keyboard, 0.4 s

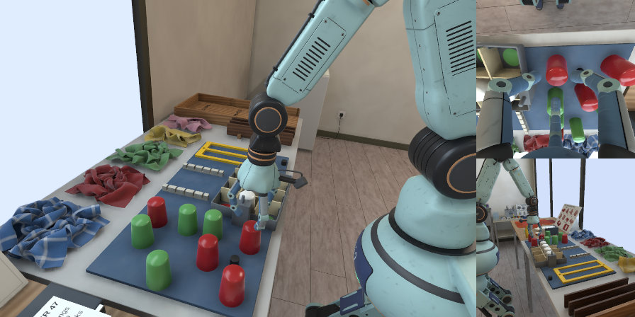R 70 420 509, 0 100 1, -73 1 -68, 53, tips 0 -34 147, 30 17 146, -30 17 146. Base. Camera 1331, 4 47 88, 100 -8 0

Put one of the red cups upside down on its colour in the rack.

> f4 s3
